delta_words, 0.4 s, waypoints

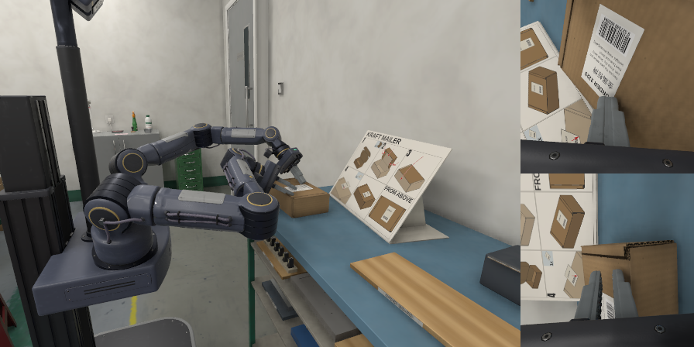R 107 318 950, 88 47 8, -45 87 -18, 11. L 159 321 1074, 49 68 -54, -45 73 51, 0. Base. Camera 406, 0 26 96, 100 0 0

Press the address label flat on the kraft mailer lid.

R right 1 down 5 away 1 tipleft 1 open 1 L left 29 down 6 near 12 cw 1 tipleft 1 B500500500
